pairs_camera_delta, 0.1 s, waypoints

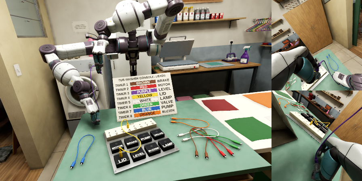R -263 210 965, 6 93 35, 52 27 -81, 17, tips 24 32 133, 26 84 135, 9 54 93. L -213 -121 858, -2 94 33, -11 -33 94, 0, tips 21 -44 153, 24 -71 154, 9 -55 79. Base. Camera 536, -7 -93 -35

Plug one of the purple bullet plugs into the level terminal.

R: position x=-10 y=-3 z=-7 grip=+1 thumb thumb_x=+0 thumb_y=+0 thumb_z=+0 index index_x=+0 index_y=+0 index_z=+0 middle middle_x=+0 middle_y=+0 middle_z=+0 | L: position x=+0 y=-7 z=-3 rotation rx=+0.1 ry=+0.4 rz=+0.5 thumb thumb_x=+2 thumb_y=-19 thumb_z=-7 index index_x=+3 index_y=+18 index_z=-7 middle middle_x=+0 middle_y=+1 middle_z=+0 | base forward=+0 left=-1 turn_left=+0.0
